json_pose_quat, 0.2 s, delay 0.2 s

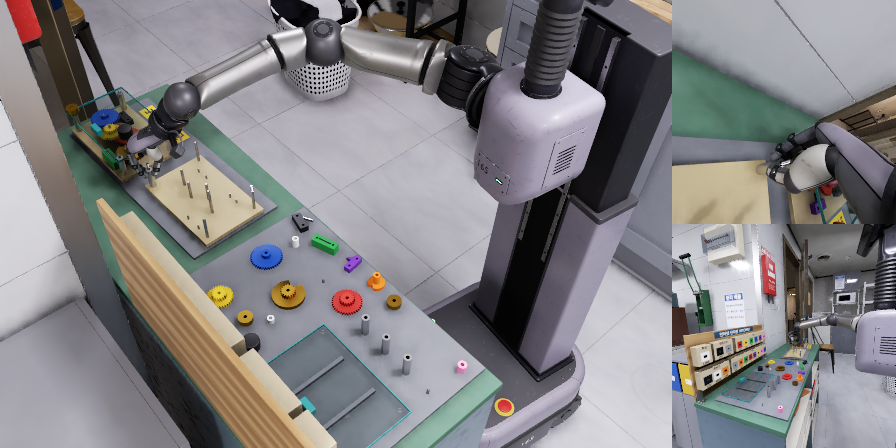R 628 -459 64, -1 -2 -100, 83 -56 0, 5, tips 13 29 104, 19 44 105, 5 48 105, -9 36 47. Base. Camera 845 648 1054, -35 -58 -74, -85 52 0
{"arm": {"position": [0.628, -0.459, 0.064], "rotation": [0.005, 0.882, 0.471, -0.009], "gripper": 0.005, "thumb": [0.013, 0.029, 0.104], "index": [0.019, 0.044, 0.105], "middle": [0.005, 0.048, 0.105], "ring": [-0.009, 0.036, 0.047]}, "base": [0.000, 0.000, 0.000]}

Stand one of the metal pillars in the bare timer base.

{"arm": {"position": [0.628, -0.459, 0.062], "rotation": [0.005, 0.882, 0.471, -0.008], "gripper": 0.000, "thumb": [0.013, 0.034, 0.103], "index": [0.020, 0.043, 0.105], "middle": [0.005, 0.044, 0.104], "ring": [-0.009, 0.035, 0.047]}}
